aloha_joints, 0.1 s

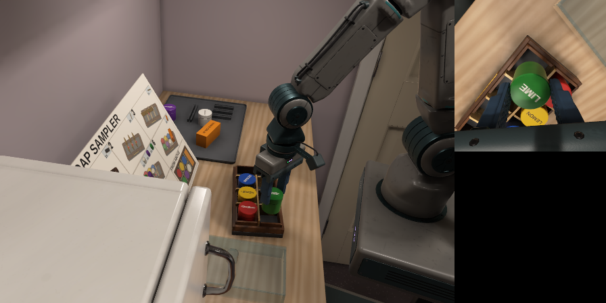R joints -19 13 10 132 -4 36 58, 371 168 959, 0 0 -100, 44 90 0, 44. Torso joints 531. Camera 286 813 1521, 24 -78 -58, -94 -34 7
[-0.339, 0.219, 0.172, 2.304, -0.066, 0.620, 1.019, 0.40, 0.531]

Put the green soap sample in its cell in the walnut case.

[-0.346, 0.249, 0.167, 2.315, -0.077, 0.580, 1.029, 0.34, 0.531]
